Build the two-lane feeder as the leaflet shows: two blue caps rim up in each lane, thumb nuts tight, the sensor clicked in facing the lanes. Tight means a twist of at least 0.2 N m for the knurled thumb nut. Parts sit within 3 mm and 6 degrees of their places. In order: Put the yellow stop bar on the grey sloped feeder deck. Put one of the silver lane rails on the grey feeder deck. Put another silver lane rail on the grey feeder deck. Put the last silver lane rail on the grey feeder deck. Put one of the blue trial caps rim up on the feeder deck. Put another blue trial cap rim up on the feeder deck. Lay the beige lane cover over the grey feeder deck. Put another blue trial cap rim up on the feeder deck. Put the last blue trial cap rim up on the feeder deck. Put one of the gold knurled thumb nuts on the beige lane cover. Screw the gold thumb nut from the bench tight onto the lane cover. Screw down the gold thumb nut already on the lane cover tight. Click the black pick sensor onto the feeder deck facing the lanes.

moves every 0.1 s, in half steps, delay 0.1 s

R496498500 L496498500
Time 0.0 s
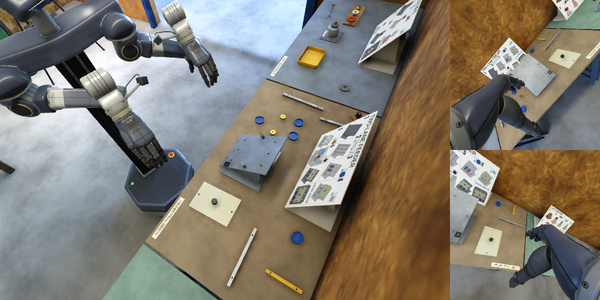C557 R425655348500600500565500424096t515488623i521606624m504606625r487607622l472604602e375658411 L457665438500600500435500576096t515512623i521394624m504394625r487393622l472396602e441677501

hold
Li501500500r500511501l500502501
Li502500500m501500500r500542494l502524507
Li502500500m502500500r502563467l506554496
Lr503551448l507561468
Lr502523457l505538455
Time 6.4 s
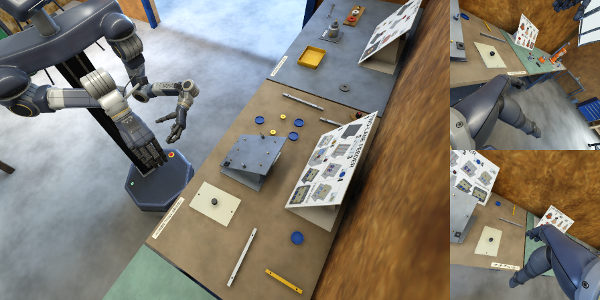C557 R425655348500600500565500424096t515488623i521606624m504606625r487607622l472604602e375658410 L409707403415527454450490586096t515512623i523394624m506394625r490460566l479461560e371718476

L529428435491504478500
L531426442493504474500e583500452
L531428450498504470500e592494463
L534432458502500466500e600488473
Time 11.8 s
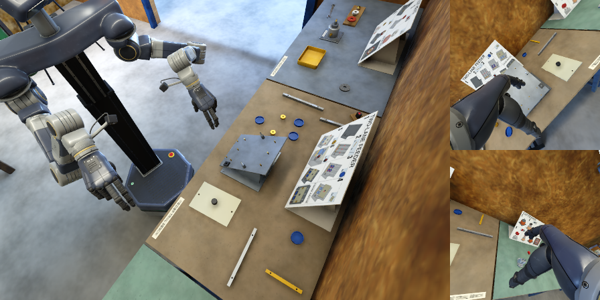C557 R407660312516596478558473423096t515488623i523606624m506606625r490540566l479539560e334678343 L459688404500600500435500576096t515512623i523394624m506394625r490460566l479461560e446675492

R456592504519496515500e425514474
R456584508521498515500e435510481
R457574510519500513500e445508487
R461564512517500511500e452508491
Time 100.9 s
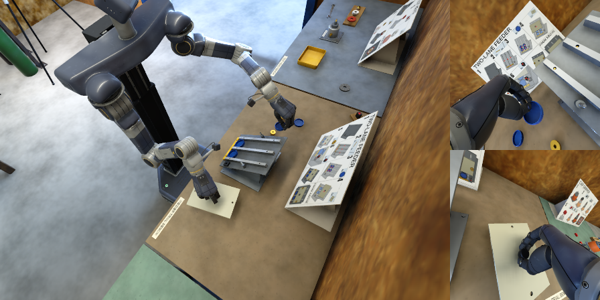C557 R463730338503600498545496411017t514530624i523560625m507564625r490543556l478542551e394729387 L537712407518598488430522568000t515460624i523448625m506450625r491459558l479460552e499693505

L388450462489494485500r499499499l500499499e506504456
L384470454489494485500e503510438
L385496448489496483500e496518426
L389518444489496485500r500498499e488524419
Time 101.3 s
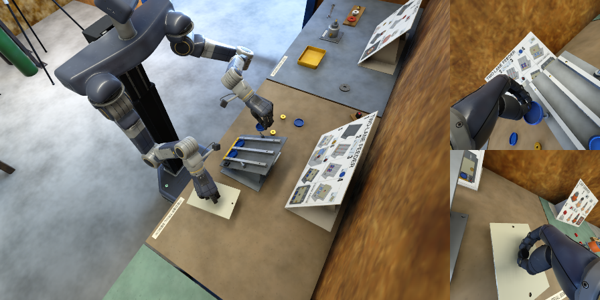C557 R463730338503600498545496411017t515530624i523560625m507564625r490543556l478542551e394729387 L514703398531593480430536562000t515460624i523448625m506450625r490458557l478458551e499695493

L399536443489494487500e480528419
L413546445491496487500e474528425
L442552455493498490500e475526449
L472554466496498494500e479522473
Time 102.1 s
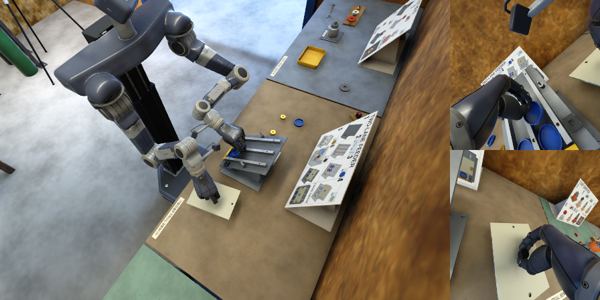C557 R463730338503600498545496411017t515530624i523560625m507564625r490543556l478542551e394729387 L493720381542587474433549555000t515460624i524448625m507450625r490457556l478458551e493703477

hold
hold
hold
hold
L500498504498500500500
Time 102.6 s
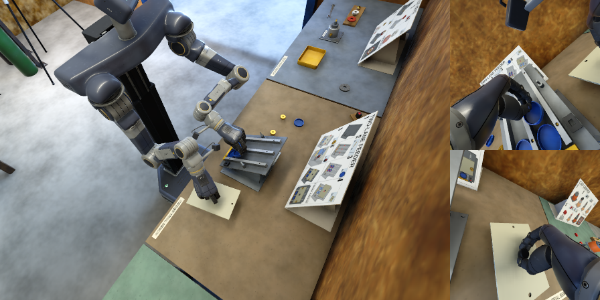C557 R463730338503600498545496411017t515530624i523560625m507564625r490543556l478542551e394729387 L493720381542587474433549555000t516461624i524449625m507450625r490457556l478458551e493703477

hold
hold
hold
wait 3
L498500502498500496500
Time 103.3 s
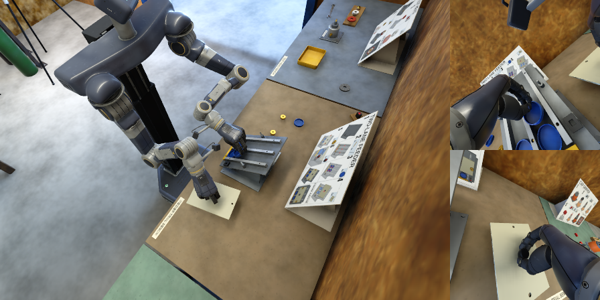C557 R463730338503600498545496411017t515530624i523560625m507564625r490543556l478542551e394729387 L494720381542587473433550555000t516461624i524449625m507450625r490457556l478458551e493703477

L498500502496500492500
L498502502
L500504502500498496500
L502508500
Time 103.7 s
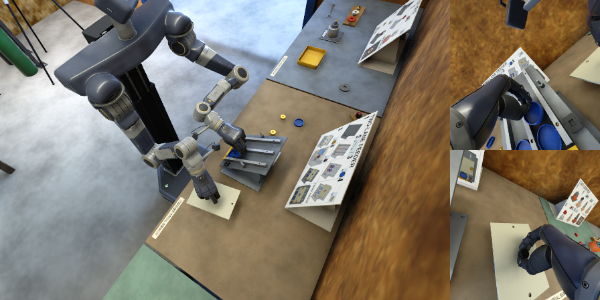C557 R463730338503600498545496411017t515530624i523560625m507564625r490543556l478542551e394729387 L494720381546585472435553554000t516461624i524449625m507450625r490457556l478458551e492704478

L504510498
L504510496
L504510498
L504510498
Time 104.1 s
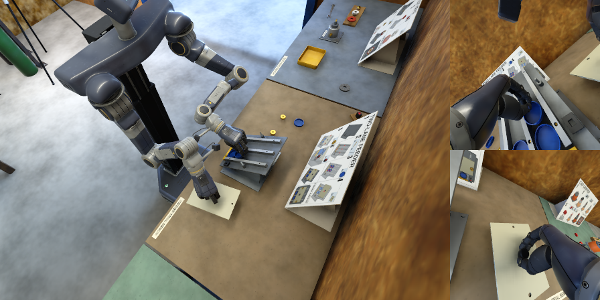C557 R463730338503600498545496411017t515530624i523560625m507564625r490543556l478542551e394729387 L495723380546584472435553554000t516461624i524449625m507450625r490457556l478458551e492704478

L504510498t500494498i499503499m499503499
Lt500498500i500501500m500501500
L498502502t500501500i500499500m500499500
Lt500502500i500498500m500498500
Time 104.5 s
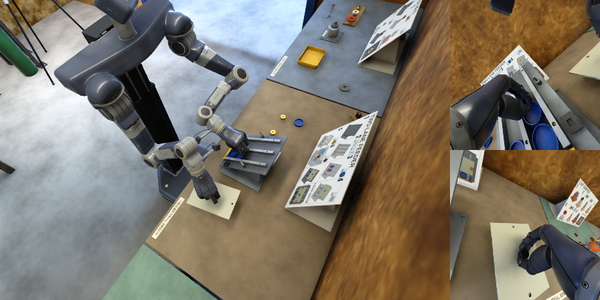C557 R463730338503600498545496411017t515530624i523560625m507564625r490543556l478542551e394729387 L496724380546584472435553554000t516461624i524448625m507450626r490457556l478458551e491705478

L496498504t500503499i500497499m500497499
L487482509t500504500i500496500m500496500
L481466515t500504500i500495500m500493500r500502503l500500502e508490498
L484460529t500506501i500492501m500490501r500503504l500501503
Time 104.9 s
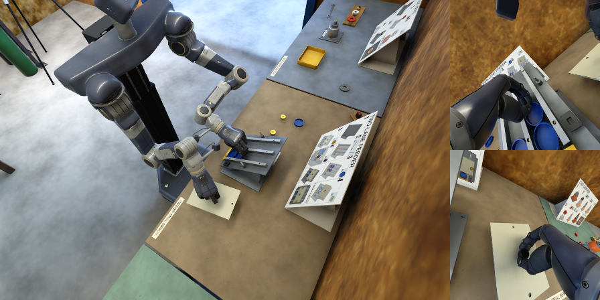C557 R463730338503600498546496411017t515530624i523560625m507564625r490543556l478542551e394729387 L494721381546584472435553554006t516465624i524443625m507444625r490457556l478458551e492704478

L495462548502502502500m500492500r500502507l501502506
L516466575504502506500e514492571
L537474598507502510500r500501503l500500503e515486603
L555484603509504513500r500500502l500500502e507480625
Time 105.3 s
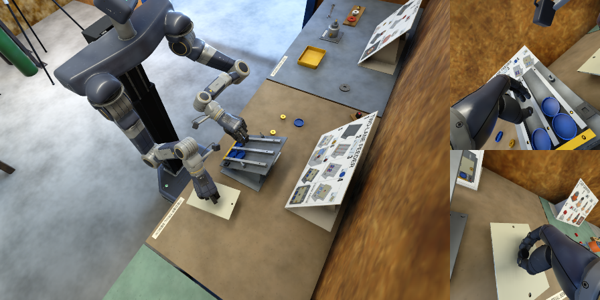C557 R463730337503600498546496411017t515530624i523560625m507564625r490543556l478542551e394729387 L495715393543586473434550556018t516470624i524437626m507437625r490459563l479460557e494703486

L567496598511504513500r500500502l500500502e497472630
L582508584511504513500r500500502e490464622
L594516569511504515500e489458604
L605524558511504515500r500500501l500501501e492454578
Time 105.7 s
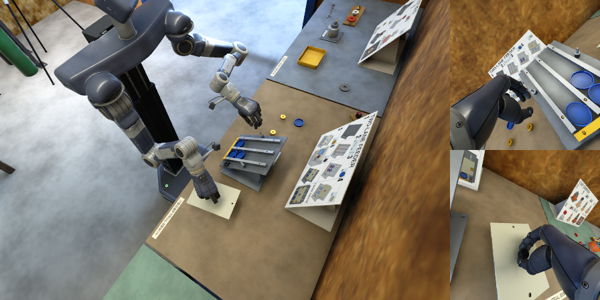C557 R463730338503600498545496411017t515530624i523560625m507564625r490543556l478542551e394729387 L514716415532593480431537562018t516470624i524437626m507436625r490460565l479460559e493695518

Rt503524492 L610528548511506515500e501446554
L610532540511506517500
L610534534511506519500
L611536530513506519500
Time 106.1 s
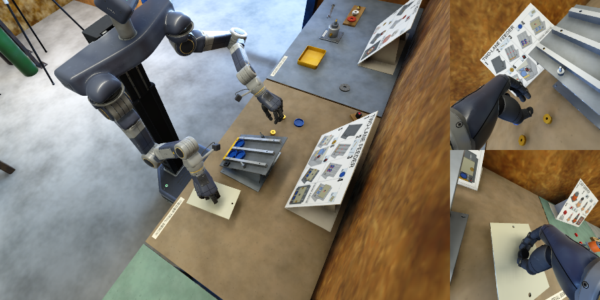C557 R463730338503600498545496411017t515530624i523560625m507564625r490543556l478542551e394729387 L538723424519597488430522568018t516470624i524437626m507436625r490460566l478461560e495683526

R498498500 L611538528513506519500
L607538526513506519500
L601536523511506517500
L581534518507504514500
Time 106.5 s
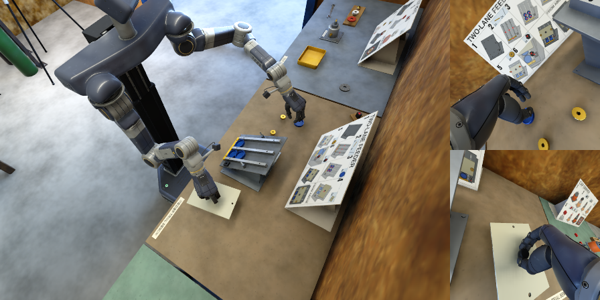C557 R463730338503600498545496411017t515530624i523560625m507564625r490543556l478542551e394729387 L562732431505600497432505573018t516470624i524437626m507436625r490460566l478461560e501676518

L559532515505504510500
L534530510
L516524505502500500500
L504512502
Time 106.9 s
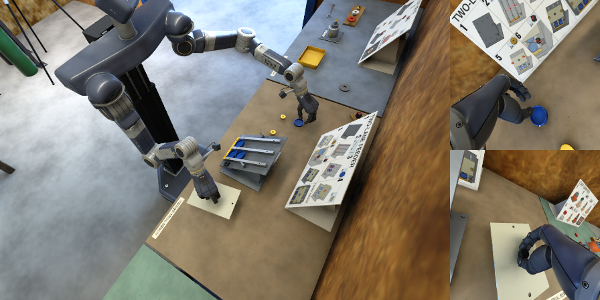C557 R463730338503600498545496411017t515530624i523560625m507564625r490543556l478542551e394729387 L572738433500600500432500574018t516470624i524437626m507436625r490460566l478461560e503678511

hold
hold
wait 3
Ri499489496m499487495 L496498498
hold
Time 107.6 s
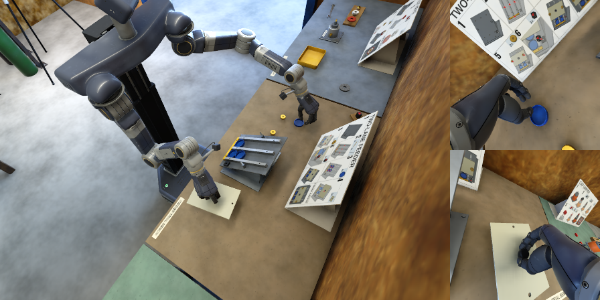C557 R463730338503600498545496411017t515530624i523560625m507564625r490543556l478542551e394729387 L572739433500600500432500574018t516470624i524437626m507436625r490460566l478461560e503679511

hold
hold
L496518500e502502492
L496538500t499495500i500505500m499504500
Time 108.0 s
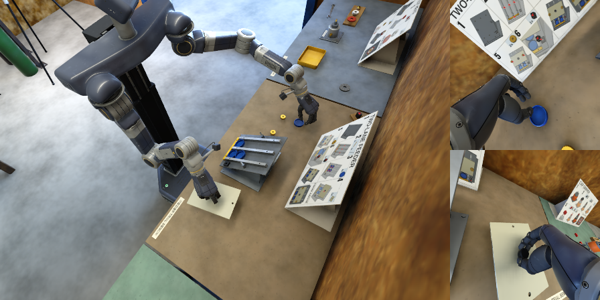C557 R463730338503600498545496411016t515530624i525560625m507564625r490543556l478542551e394729387 L572739433500600500432500574018t516470624i524437626m507436625r490460566l478461560e503679511

L498540500i500506500m499505500
L498528500t500495500i500506500m500505500
L498514500t500495500i500507500m500505500
Lt500495500i500507500m500505500
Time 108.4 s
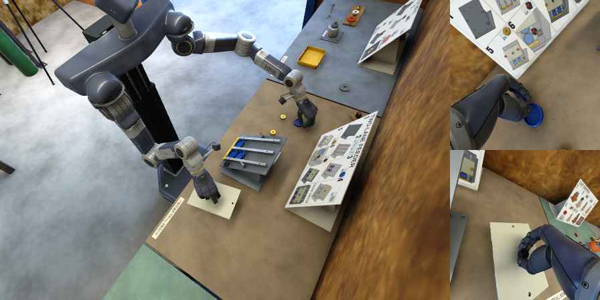C557 R463730338503600498545496411016t515530624i525560625m507564625r490543556l478542551e394729387 L572747433500600500432500574009t515465625i524443626m506441625r490460566l478461560e503682509

Lt500495500m500505500
Lt500495500m500505500
Lt500497499i499504499m500501499
Lt501492497i498506498m500503498r500500498l501499498
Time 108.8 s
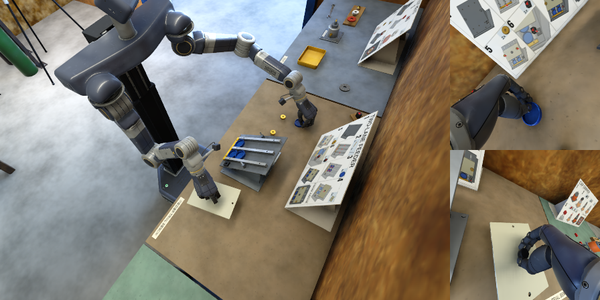C557 R463730338503600498545496411016t515530624i525560625m507564625r490543556l478542551e394729387 L572747433500600500432500574000t515462625i524448626m506446626r490460566l478461560e503682509

Lt501486495i498508497m499505497r500500497
Lt502485494i498508497m499506497l501500497
L496496502i498508497m499507497r500500497l501500497
L496480500t502485495r500500497
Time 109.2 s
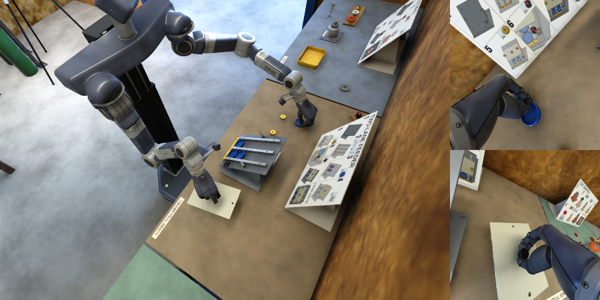C557 R463730338503600498545496411016t515530624i525560625m507564625r490543556l478542551e394729387 L572747433500600500432500574000t514460624i524450626m506446625r490460563l479461557e503682509

L490462497t502486495r500500497l500500498
L466448492498500498500i497508497r500500497l500500498
L441440487496498494500e494470544
L415440479495496490500r500499497l500499498
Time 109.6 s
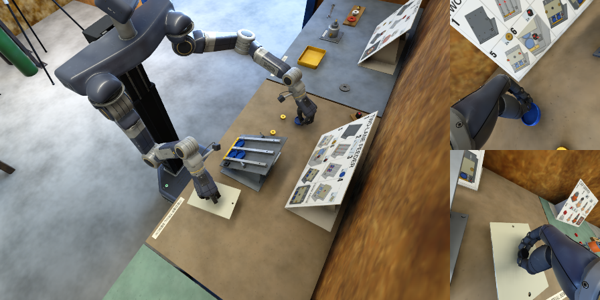C557 R463730338503600498545496411016t515530624i525560625m507564625r490543556l478542551e394729387 L567739431501600499432502573000t514460624i524450626m505446625r490460560l479461554e502677515

L397442475493496488500
L389446472491496487500
L387448470491494487500r499499499l500499498
L386452468489494485500
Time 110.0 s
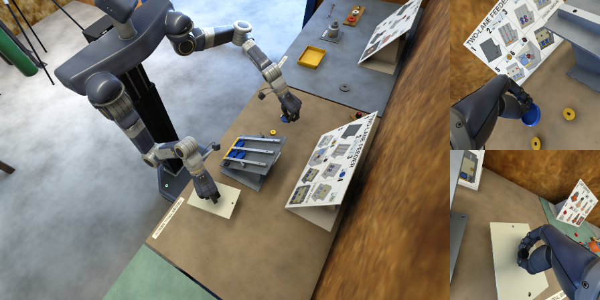C557 R463730338503600498545496411016t515530624i525560625m507564625r490543556l478542551e394729387 L546727426511599493430513571000t514460624i524450626m505447625r490459557l479460552e498677524

L386454466489494485500
L388458460489494485500m500507496r500499499e501534476
L390462452487494483500e508536454
L395470440485494481500e514544427
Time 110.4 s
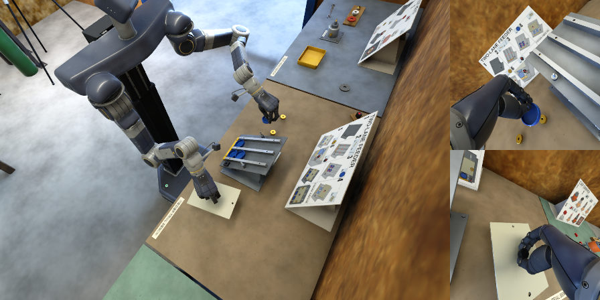C557 R463730338503600498545496411016t515530624i525560625m507564625r490543556l478542551e394729387 L522717418524596485430528565000t514460624i524450626m506447625r490458556l478459551e497685520

L402480431485494481500e515546403
L420492426487494483500e512542390
L438504427487494483500e504536394
L461518438491496487500e496528418
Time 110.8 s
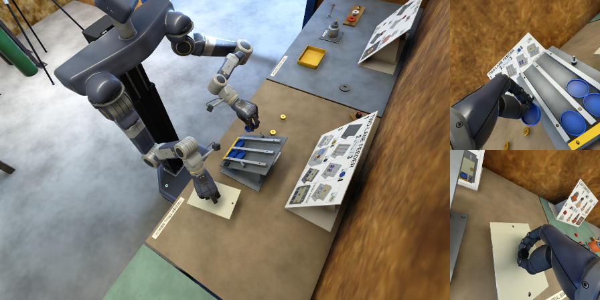C557 R463730338503600498545496411016t515530624i525560625m507564625r490543556l478542551e394729387 L504713403537590476431544558000t514460624i524450626m506447625r490458556l478459551e499694498

L480524455494498494500e493518448
L497526474
L507524488
L506514498
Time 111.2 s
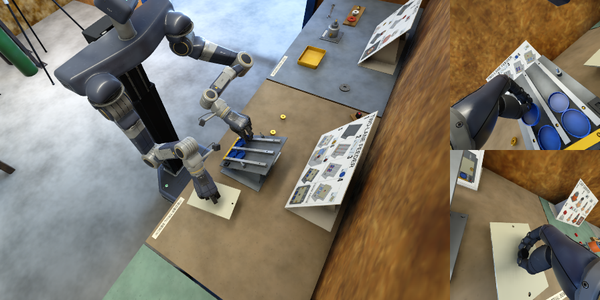C557 R463730338503600498546496411016t515530624i525560625m507564625r490543556l478542551e394729387 L501719394541587473432549555000t514460624i524450626m506447625r490458556l478459551e498697492

hold
L498500502
hold
L498498500500500498500
hold
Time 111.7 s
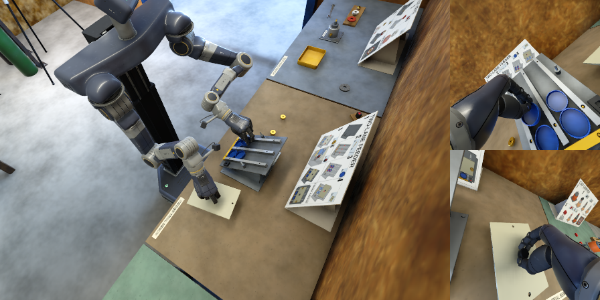C557 R463730338503600498545496411016t515530624i525560625m507564625r490543556l478542551e394729387 L501720393541587473433549555000t514460624i524450626m506447625r490458556l478459551e498697492

hold
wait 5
L500500504
hold
hold
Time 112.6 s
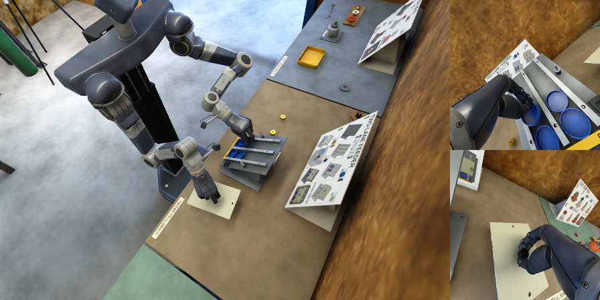C557 R463730338503600498545496411016t515530624i525560625m507564625r490543556l478542551e394729387 L502720394542587473433550555000t514460624i524450626m506447625r490458556l478459551e498697492

hold
L496500500498500498500t503485494r500499500
L494502500498500496500
L494504502498500496500
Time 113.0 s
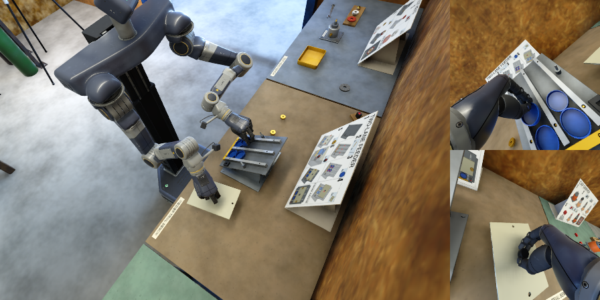C557 R463730338503600498545496411016t515530624i525560625m507564625r490543556l478542551e394729387 L501720393543586473434551555000t515460624i524450626m506447625r490457556l478459551e498698492

L498504500
L502508500
L504510498
L504510498
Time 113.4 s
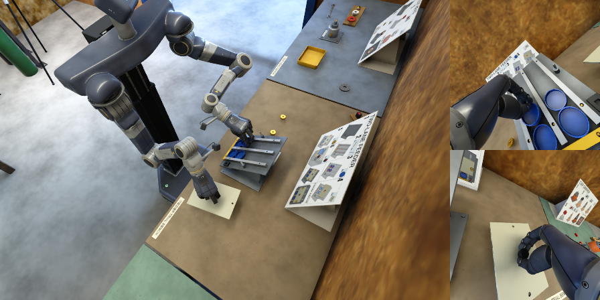C557 R463730338503600498545496411016t515530624i525560625m507564625r490543556l478542551e394729387 L501722393544585472434552555000t515460624i524450626m506447625r490457556l478459551e497698492

L504510498
L504510496
R498494502 L504510496t502489496i498506498m500505498
R498476508498496498500 L500506500t501496499i499502499m500502499
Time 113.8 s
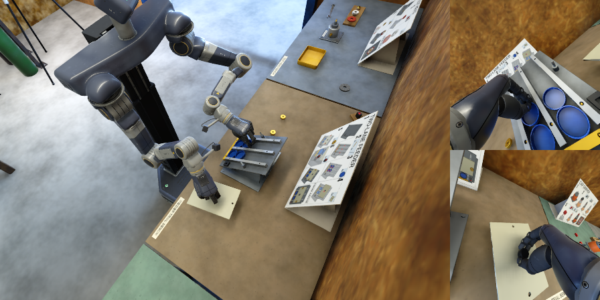C557 R463730338503600498545496411016t515530624i525560625m507564625r490543556l478542551e394729387 L503724392544585472434552555000t515460624i524450626m506447625r490457556l478459551e497699493

R497452516498488496500 Lt500501500i500499500m500499500
R498432534494472494500 L496500504t500502500i501496501m500498500
R497422550488460491500 L496498504t500499500i500499501m500500499
R499422562487454489500t504524491i497489495m499487494 L487482509t500500499i501495502m500499500e506492496
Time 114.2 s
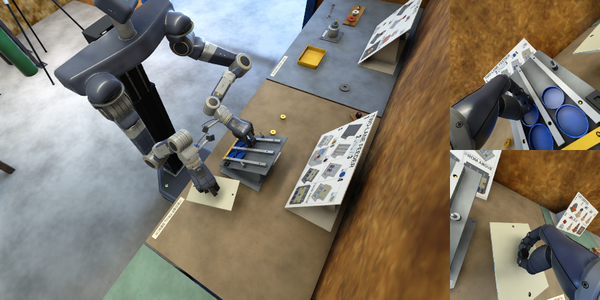C557 R463716344509599494561490422016t515530624i525560625m507564625r490543556l478542551e396728385 L503725392544585472434552555001t514463625i524449626m506445625r490457556l478459551e497699493

R500424570487452489500 L479462515502500500500t500505500i501492500m500494500r500500501l500500501e510484495
R500428576484450491500 L479446517514508507500t501516499i500481499m500484500r500501502l500501503e518470495
R504432578482450491500 L483440519525516513500t501513500i500484499m500487500r500502506e526454497
R512440583482452491500 L497438526537524516500i499489499r500501504l501502505e534436506
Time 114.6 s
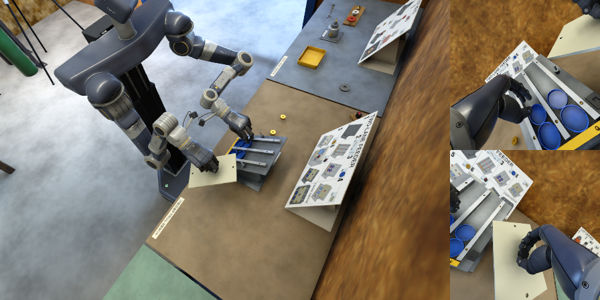C557 R464701360520597487584476451016t517530624i524560625m506564625r490543556l478542551e400727383 L499715396538590478435543563026t515474624i524433626m506433625r490458559l478460553e500693492

R524448585482452493500t501523492e533484480 L514438535543528516500l500500504e535422516
R540464582480452495500e531486484 L540446542544534510500r500500502l500500503
R556482577478454495500 L564458547540540504500l500500502
R571504568476454495500 L579470550526544493500r500500502
